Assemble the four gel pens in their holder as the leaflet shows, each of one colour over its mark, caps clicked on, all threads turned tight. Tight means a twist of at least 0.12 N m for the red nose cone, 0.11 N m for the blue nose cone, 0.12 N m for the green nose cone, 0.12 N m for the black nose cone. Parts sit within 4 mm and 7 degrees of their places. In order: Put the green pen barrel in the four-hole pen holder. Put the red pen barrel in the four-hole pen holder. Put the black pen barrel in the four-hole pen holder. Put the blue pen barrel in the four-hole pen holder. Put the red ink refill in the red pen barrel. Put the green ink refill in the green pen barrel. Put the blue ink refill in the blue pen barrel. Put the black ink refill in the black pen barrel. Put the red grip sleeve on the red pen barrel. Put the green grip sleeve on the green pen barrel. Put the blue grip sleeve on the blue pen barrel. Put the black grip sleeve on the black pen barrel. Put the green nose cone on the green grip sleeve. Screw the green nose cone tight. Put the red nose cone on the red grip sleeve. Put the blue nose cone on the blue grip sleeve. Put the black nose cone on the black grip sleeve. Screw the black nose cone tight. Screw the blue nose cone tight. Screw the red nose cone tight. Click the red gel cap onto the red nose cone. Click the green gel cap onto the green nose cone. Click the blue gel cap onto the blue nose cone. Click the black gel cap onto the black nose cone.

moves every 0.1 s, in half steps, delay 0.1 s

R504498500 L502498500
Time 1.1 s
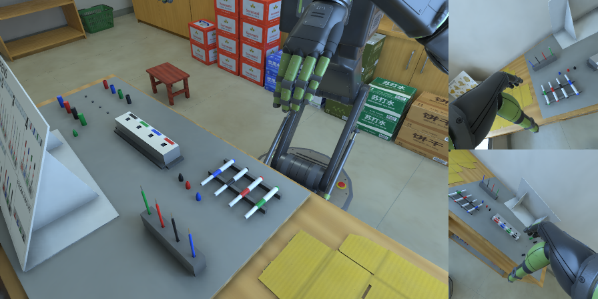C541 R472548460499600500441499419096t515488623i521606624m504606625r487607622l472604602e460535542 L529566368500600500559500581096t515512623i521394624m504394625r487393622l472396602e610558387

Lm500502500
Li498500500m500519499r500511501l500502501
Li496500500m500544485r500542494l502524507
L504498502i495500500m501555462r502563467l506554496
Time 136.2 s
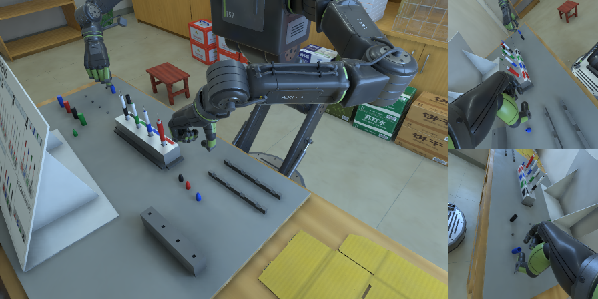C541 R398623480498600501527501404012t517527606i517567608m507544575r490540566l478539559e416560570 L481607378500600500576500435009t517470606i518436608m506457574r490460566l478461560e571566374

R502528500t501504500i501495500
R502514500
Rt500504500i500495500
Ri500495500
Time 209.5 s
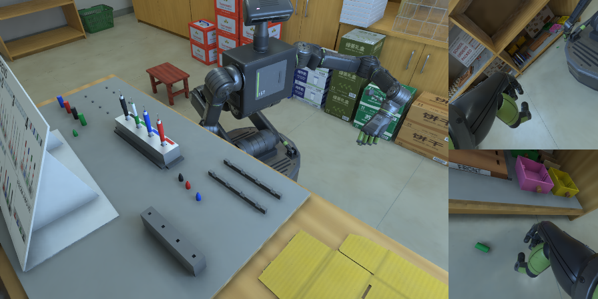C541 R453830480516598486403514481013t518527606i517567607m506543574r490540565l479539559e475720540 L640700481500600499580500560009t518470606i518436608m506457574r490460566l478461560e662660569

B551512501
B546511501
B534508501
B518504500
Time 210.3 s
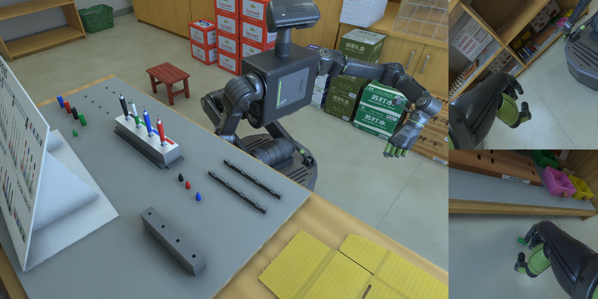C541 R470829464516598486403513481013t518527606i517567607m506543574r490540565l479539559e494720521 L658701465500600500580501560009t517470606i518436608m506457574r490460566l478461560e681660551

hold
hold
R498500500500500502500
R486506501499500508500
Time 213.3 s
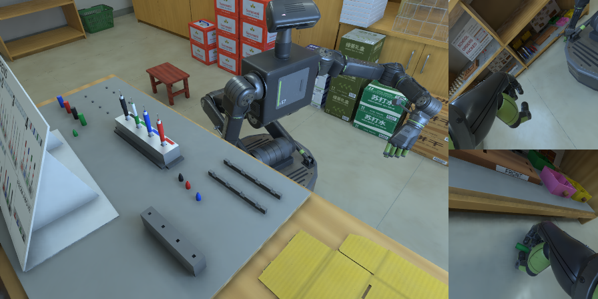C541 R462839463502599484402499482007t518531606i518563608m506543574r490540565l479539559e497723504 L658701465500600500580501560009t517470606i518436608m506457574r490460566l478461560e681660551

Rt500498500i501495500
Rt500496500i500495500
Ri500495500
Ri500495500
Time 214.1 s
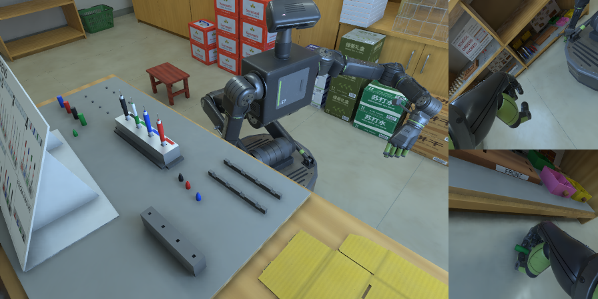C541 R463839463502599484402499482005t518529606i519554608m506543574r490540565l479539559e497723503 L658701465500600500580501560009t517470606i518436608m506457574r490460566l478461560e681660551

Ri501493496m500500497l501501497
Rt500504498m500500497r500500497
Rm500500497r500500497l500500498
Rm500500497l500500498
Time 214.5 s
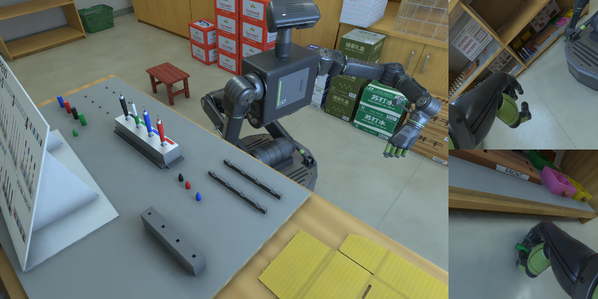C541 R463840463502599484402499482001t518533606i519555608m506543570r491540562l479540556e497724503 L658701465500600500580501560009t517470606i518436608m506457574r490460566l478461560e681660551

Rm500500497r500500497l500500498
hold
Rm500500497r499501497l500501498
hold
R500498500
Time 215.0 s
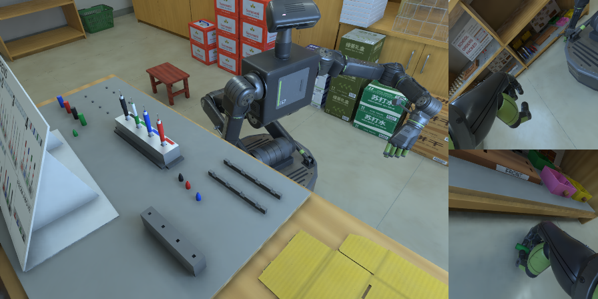C541 R463840463502599484402499482001t518533606i519555608m506543566r490540558l479540553e497724503 L658701465500600500580501560009t517470606i518436608m506457574r490460566l478461560e681660551

R498494500m500501498r500501499l500501498
R498492500
R500488500
R500486500m500501499r500502499
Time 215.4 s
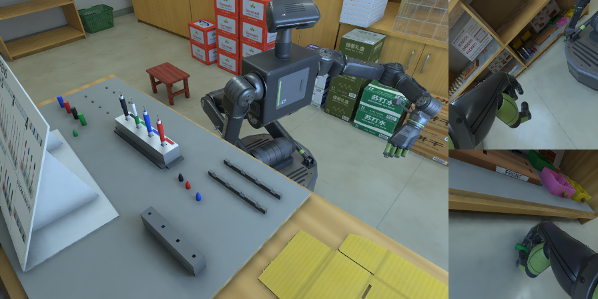C541 R462839463502599484402499482002t518533606i519555608m506544563r490541557l478542551e497723505 L658701465500600500580501560009t518470606i518436608m506457574r490460566l478461560e681660551

R500484500
R500484500
R500482500
R500486500
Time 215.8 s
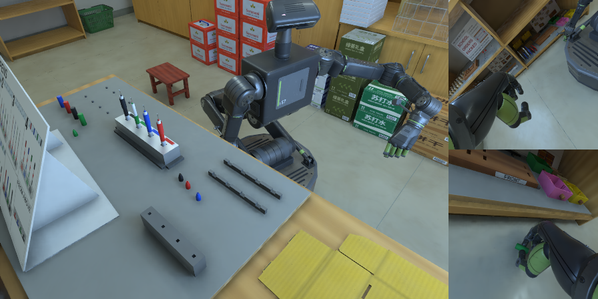C541 R463836463502599484402499482002t518533606i519555608m506545562r490543556l478542551e497723511 L658701465500600500580501560009t517470606i518436608m506457574r490460566l478461560e681660551

hold
R500498500
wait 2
R500498500 L500498498
R500492500e502494500 L500494498e500494500
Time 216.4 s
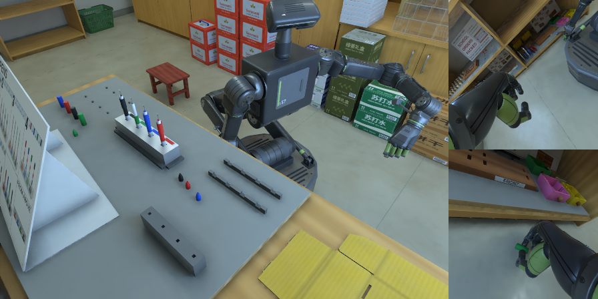C541 R463834463502599484402499482002t518533606i519555608m506545562r490543556l478542551e497722514 L658701465500600500580501560009t517470606i518436608m506457574r490460566l478461560e681660551

R498486500e500486500 L500486500e500486500
R500480500e500480498 L500480500e500480500
R500474500e500474498 L500474500e500474500
R500468500e500468498 L500468498e500468500
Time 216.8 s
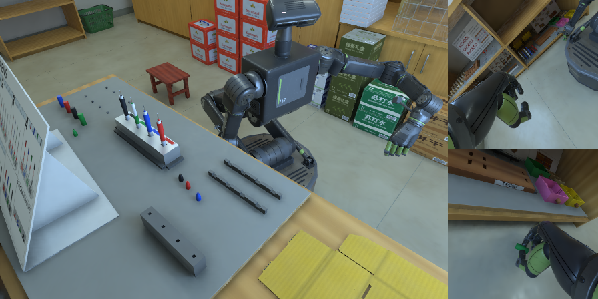C541 R462831463502599484402499482002t518533606i519555608m506545562r490543556l478542551e497720514 L658698465500600500580501560009t518470606i518436608m506457574r490460566l478461560e681657551

R500462498e500462500 L500462498e500462500
R500456500e500458504 L500456498e500458500
R500450500e499456510 L500450498e500456500
R500448500e499456512 L500448498e500456500
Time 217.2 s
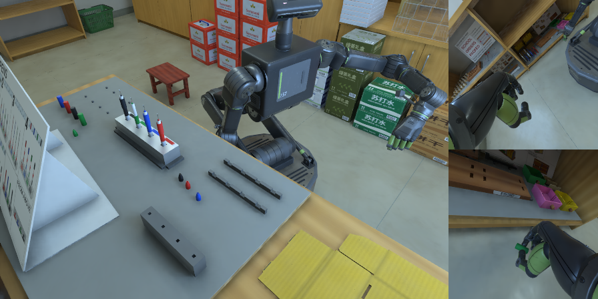C541 R463823463502599484402499482002t518533606i519555608m506545562r490543556l478542551e497712514 L658690465500600500580501560009t518470606i518436608m506457574r490460566l478461560e681649551

R500452500e502458506 L500454500e500458500
R500454500e502456502 L500456500e500456500
R500458500e500456498 L500458500e500456500
R500458500e500458498 L500458498e500456500
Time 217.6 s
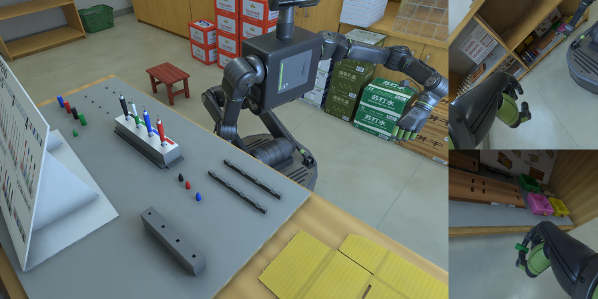C541 R462812463502599484402499482002t518533606i519555608m506545562r490543556l478542551e497702516 L658680465500600500580501560009t517470606i518436608m506457574r490460566l478461560e681640551

R500458498e500458500 L500458498e500458500
R500456498e500458502 L500456498e500458500
R500458500e500458500 L500458500e500460500
R500458502e500458500 L500458500e500460500
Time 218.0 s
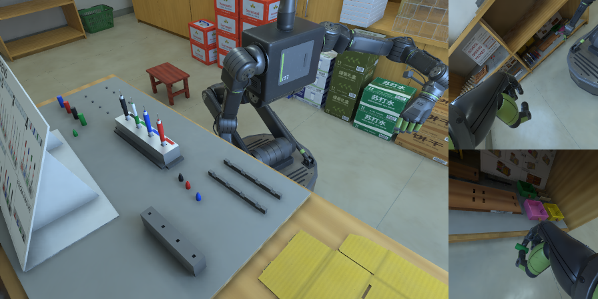C541 R462803463502599484402499482002t518533606i519555608m506545562r490543556l478542551e497693516 L658671465500600500580501560009t517470606i518436608m506457574r490460566l478461560e681631551

R500458500t499503498i502492495e500458498 L500458500e500458500
R500456500e500458500 L500456498e500456500
R500458498e500458498 L500458498e500456500
R500460500e500458498 L500460498e500460500
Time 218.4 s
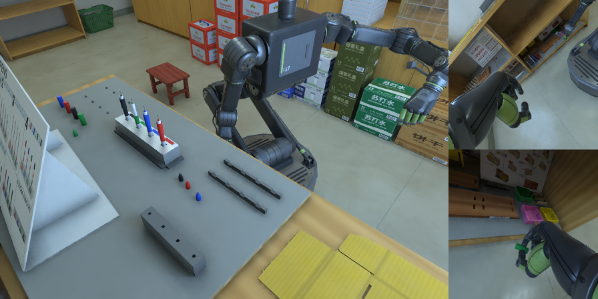C541 R462795463502599484402499482002t518533606i519555608m506545562r490543556l478542551e497684516 L658663465500600500580501560009t518470606i518436608m506457574r490460566l478461560e681622551

R500460500e500458498 L500460498e500460500
R500456500e500458502 L500456500e500458500
R500456498e500458502 L500456500e500458500
R500458500e500458500 L500458498e500458500
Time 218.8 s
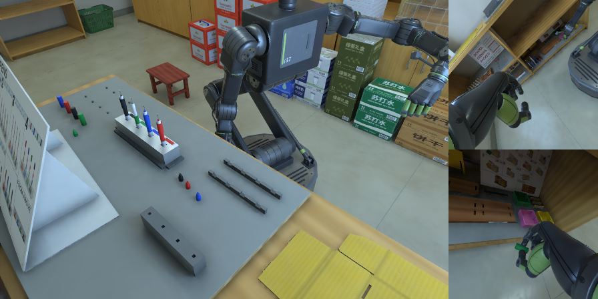C541 R462785463502599484402499482002t518533606i520555608m506545562r490543556l478542551e497675516 L658653465500600500580501560009t518470606i518436608m506457574r490460566l478461560e681613551

R500460500e500458498 L500460498e500458500
R500460500e500458496 L498460498e500460500
R500456500e500458500 L500456500e500458500
R500454498e500456504 L500454500e500456500
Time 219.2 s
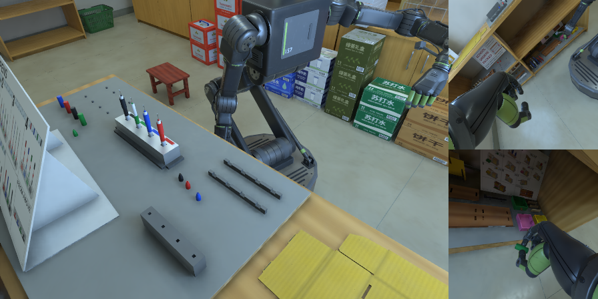C541 R462776463502599484402499482002t518533606i520555608m506545562r490543556l478542551e497666516 L658644465500600500580501560009t518470606i518436608m506457574r490460566l478461560e681604551

R500458500e500458502 L500456500e500458500
R500460500e500460498 L498460498e500460500
R500458500e500458498 L500458498e500460500
R500456498e500458498 L500456498e500458500
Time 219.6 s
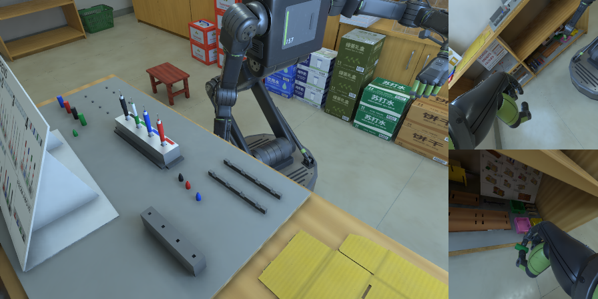C541 R462767463502599484402499482002t518533606i520555608m506545562r490543556l478542551e497657516 L658635465500600500580501560009t517470606i518436608m506457574r490460566l478461560e681595551

R500458500e500458500 L500456500e500456500
R500458500e500460500 L498458500e500458500
R500458500e500458498 L500458500e500458500
R500458500e500458498 L500458500e500458500
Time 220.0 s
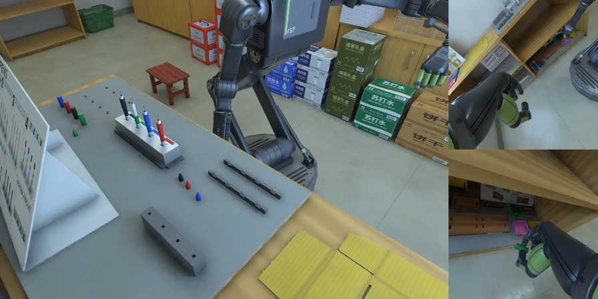C541 R463759463502599484402499482002t518533606i520555608m506545562r490543556l478542551e497648516 L658627465500600500580501560009t517470606i518436608m506457574r490460566l478461560e681586551

R500458500e500458498 L500458498e500458500
R500456500e500458500 L498456500e500458500
R500456500e500456500 L498454500e500456500
R498456500e500458500 L500456500e500456500
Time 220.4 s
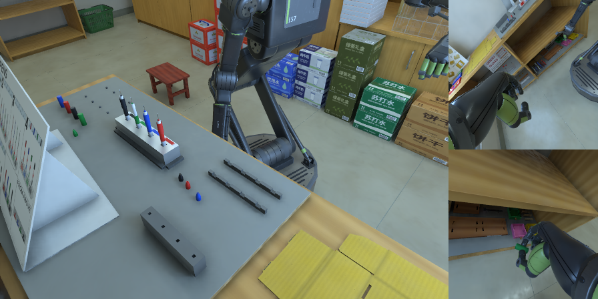C541 R463749463502599484402499482002t518533606i520555608m506545562r490543556l478542551e497639516 L658616465500600500580501560009t517470606i518436608m506457574r490460566l478461560e681576551

R498456498e500458500 L500456498e500456500
R500460500e498458496 L500458500e500458500
R500466500e499460488 L498464500e500462500
R500472498e501464484 L498472500e500466500
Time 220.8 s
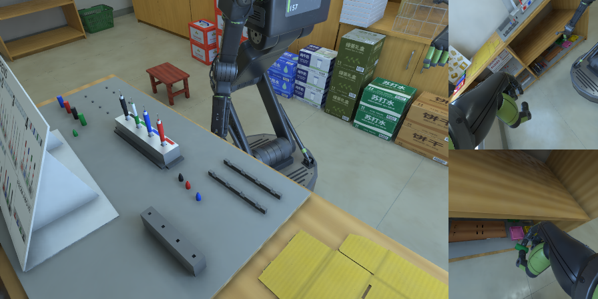C541 R462740463502599484402499482002t518533606i520555608m506545562r490543556l478542551e497630516 L658607465500600500580501560009t517470606i518436608m506457574r490460566l478461560e681567551

R500478498e501474490 L498478498e500474500
R498486500e500486500 L500484500e500486500
R500492500e500494504 Le500494500
R500496502
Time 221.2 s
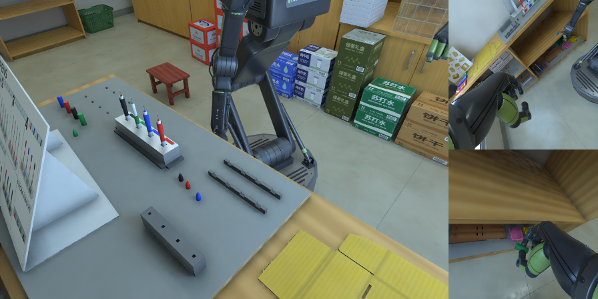C541 R462736463502599484402499482002t518533606i520555608m506545562r490543556l478542551e497624513 L658603464500600500580500560009t517470606i518436608m506457574r490460566l478461560e681562551

hold
hold
hold
B500500498
B500499489
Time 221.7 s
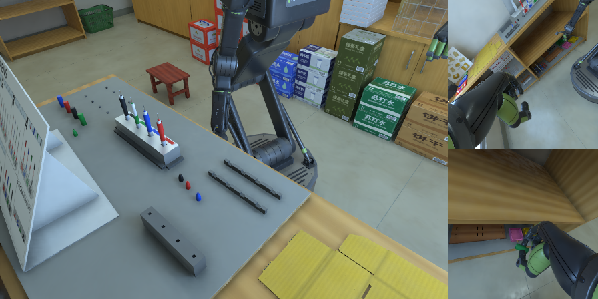C541 R463735463502599484402499482002t518533606i520555608m506545562r490543556l478542551e497624514 L658603465500600500580501560009t517470606i518436608m506457574r490460566l478461560e681561551

B500499475
B500498459
B500497446
B499496436
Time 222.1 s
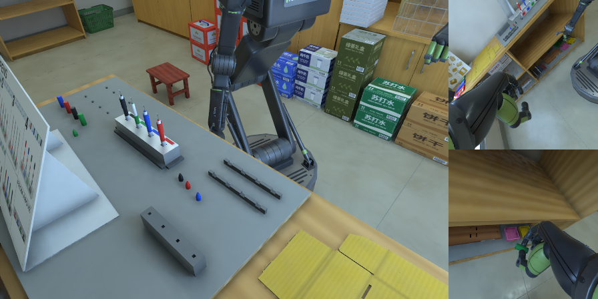C541 R457735469501599484401499488002t518533606i520555608m506545562r490543556l478542551e495624517 L653603457499600500584501555009t517470606i518436608m506457574r490460566l478461560e681561542

B499496431
B499496429
B500497431
B500497436
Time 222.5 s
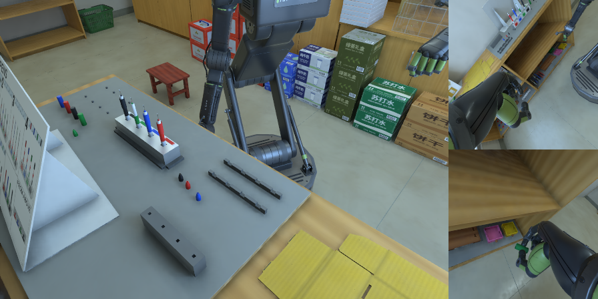C541 R446735486498599484400499506002t518533606i520555608m506545562r490543556l478542551e491624528 L636603441499600500592501539009t518470606i518436608m506457574r490460566l478461560e678561516

L500498500 B500497447
B500497460
B500498475
B500499489
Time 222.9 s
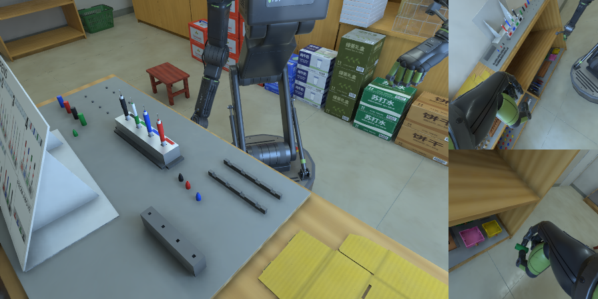C541 R437735506495599484403499524002t518533606i520555608m506545562r490543556l478542551e489624538 L615603426500600500598500521009t517470606i518436608m506457574r490460566l478461560e671561495

B501498491
B504494483
B508488469
B511483457
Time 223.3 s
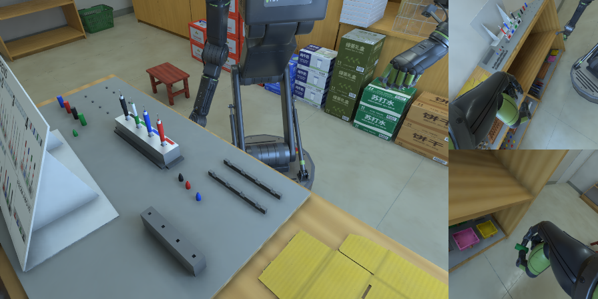C541 R434735510494599484404499528002t518533606i520555608m506545562r490543556l478542551e488624539 L609602423499600500598501517009t518470606i518436608m506457574r490460566l478461560e668561489

B514479447
B516476439
B517473431
B517471426
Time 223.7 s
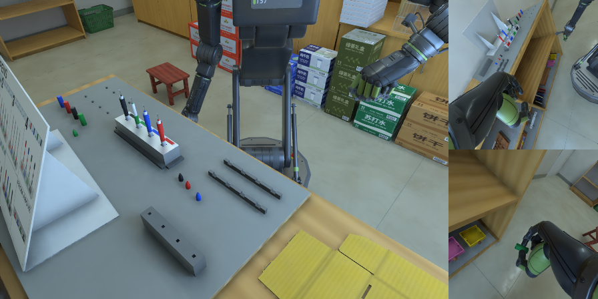C541 R425735519492599485408499540002t518533606i520555608m506545562r490543556l478542551e481624542 L587603410499600500600501505009t517470606i518436608m506457574r490460566l478461560e652561465

B518470423
B518469422
B518470423
B518471426
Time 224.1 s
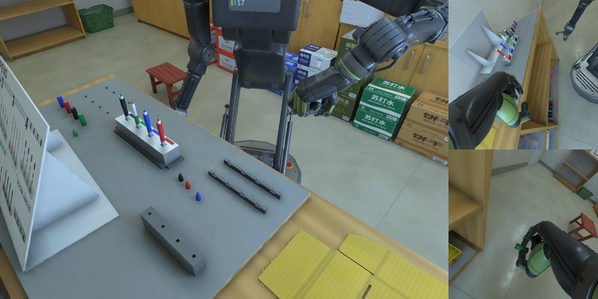C541 R411735541489599488421499562002t518533606i520555608m506545562r490543556l478542551e472624548 L541603395499600500598501480009t517470606i518436608m506457574r490460566l478461560e621561434

Rt501503497 B516474433
B514477440
B513480448
B511484458
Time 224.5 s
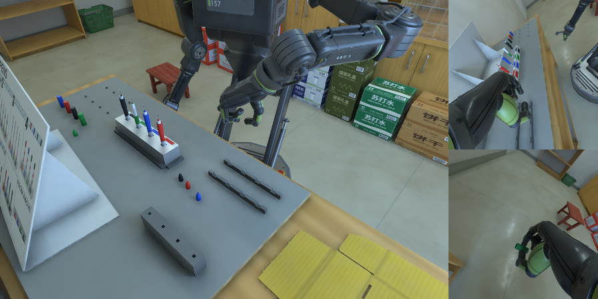C541 R404735561487599490436499577002t519533606i520555608m506545562r490543556l478542551e465624556 L501603391500600500592500460009t517470606i518436608m506457574r490460566l478461560e588561414

B507489471
B504494483
hold
hold
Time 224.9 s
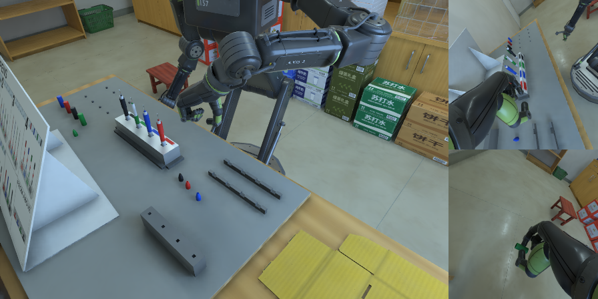C541 R403735570486599492443499582002t519533606i520555608m506545562r490543556l478542551e463624560 L483603392500600500588500452009t517470606i518436608m506457574r490460566l478461560e571561407

hold
hold
hold
R488480497500494504500 L474486500500494500500
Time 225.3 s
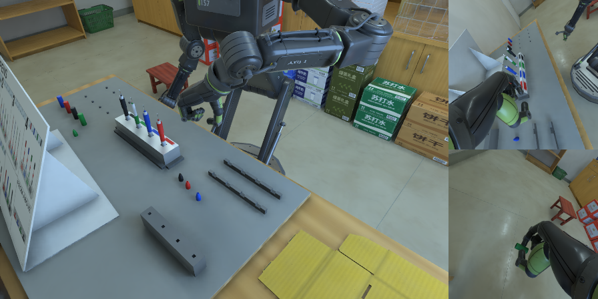C541 R403735571486599492443499582002t519533606i520555608m506545562r490543556l478542551e463624559 L484603392499600500587501452009t517470606i518436608m506457574r490460566l478461560e572561406

R475454492499484510500 L450472498500486500500
R459426491501476518500 L420456498500478500500
R447402490500472524500e534468573 L394446498498470500500
R440386495502472524500e512454601 L376446496498466500500
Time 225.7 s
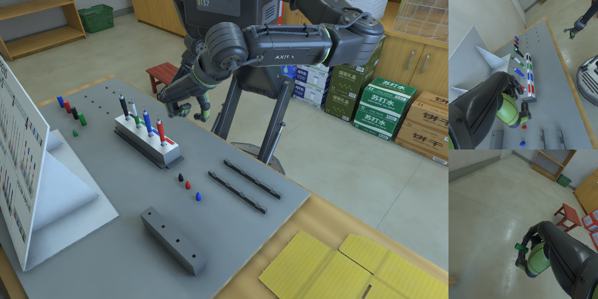C541 R398726569480597490435494576002t519533606i520555608m506545562r490543556l478542551e469621565 L474597392499600501592501460009t517470606i518436608m506457574r490460566l478461560e564560404

R440382501502474524500e500450598 L370456496498464500500
R441380505504478524500e504454579 L366474497500464500500
R441378505506480525500e505458561 L366492495500464500500
R439376505508480525500e502460552 L372510496498466500500
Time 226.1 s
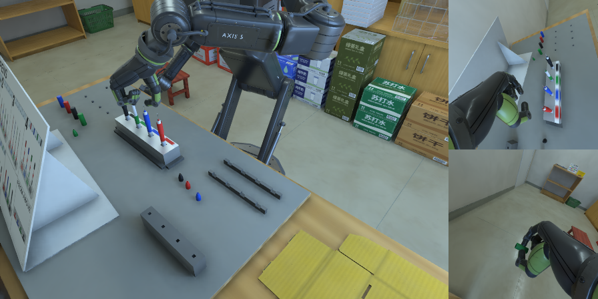C541 R385701568465593488424480562002t519533606i520555608m506545562r490543556l478542551e471612584 L446588391500600500599500484009t517470606i518436608m506457574r490460566l478461560e542555402

R437376505510480527500e496462550 L384516495496470502500
R440376501514480527500e490464545 L412516497498478502500
R440376495514480525500e485464541 L444512498498486502500
R443374485516478525500e481466537 L476506498498492502500
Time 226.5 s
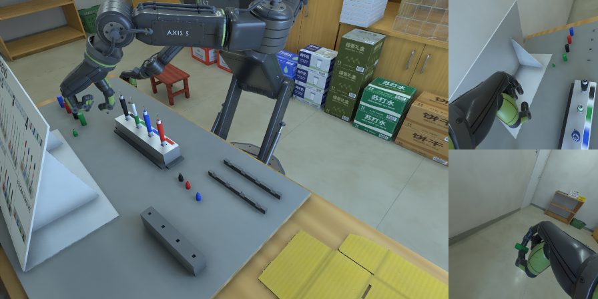C541 R372675568451586489421462548002t519533606i520555608m506545562r490543556l478542551e471603595 L422591390500600500600500506009t518470606i518436608m506457574r490460566l478461560e519553406

R446374478518478527500e475470532 L496502498
R451378466520478528500e470474528
R451380454520478528500e464478523
R456386442522478526500e457486517
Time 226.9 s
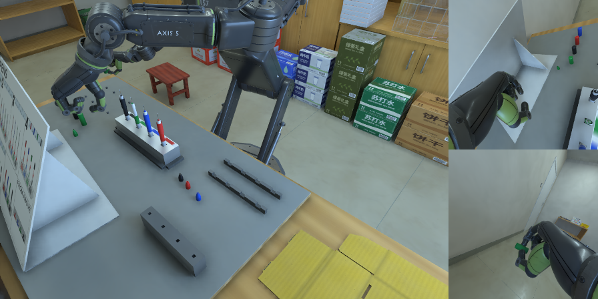C541 R359648563437577490424442529002t519533606i520555608m506545562r490543556l478542551e465596602 L418592390500600499600500509009t517470606i518436608m506457574r490460566l478461560e516552408

R461392431524478526500e451492510
R471400415524478526500e446498504
R477408404524478526500e438504495
R488418393526478526500e433512487
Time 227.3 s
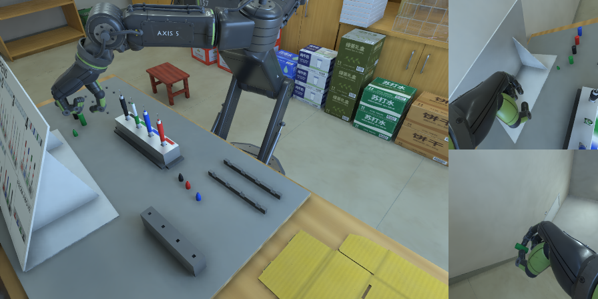C541 R351625548425566492433426506002t519533606i520555608m506545562r490543556l478542551e455594605 L418592390500600499600500509009t517470606i518436608m506457574r490460566l478461560e516553408

R497426385526480524500e428518476
R507438380524480522500e426524466
R516446375524480522500e427526456
R528454374525482520500e430530446
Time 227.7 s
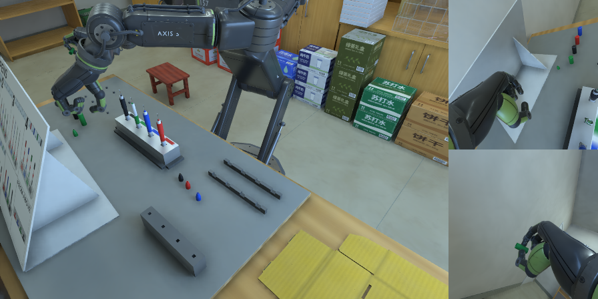C541 R349609524416554491448416482002t519533606i520555608m506545562r490543556l478542551e440598600 L418592390500600499600500509009t517470606i518436608m506457574r490460566l478461560e516553408

R536458374523482518500e435532439
R546462375523482516500e443534431
R554464376523480516500e452534424
R564466381523480516500e462532423
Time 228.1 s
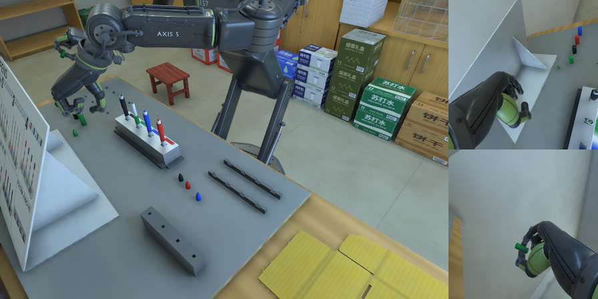C541 R356600497410543489464415461002t519533606i520555608m506545562r490543556l478542551e426605586 L418592390500600499600500509009t518470606i518436608m506457574r490460566l478461560e516553408

R569470385525480516500
R577470388525478516500
R583472392525476516500
R590474397527474518500e486520421
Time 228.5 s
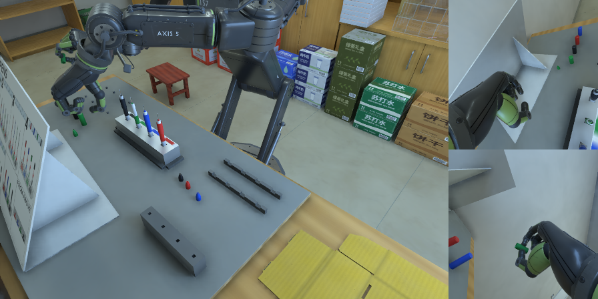C541 R369594472407535485480421442002t519533606i520555608m506545562r490543556l478542551e420612569 L418592390500600499600500509009t517470606i518436608m506457574r490460566l478461560e516552407

R594476401528472520500e486514421
R600478404530470522500e488510423
R604480408532468523500e490506421
R607482414534466525500t499502497e488500423
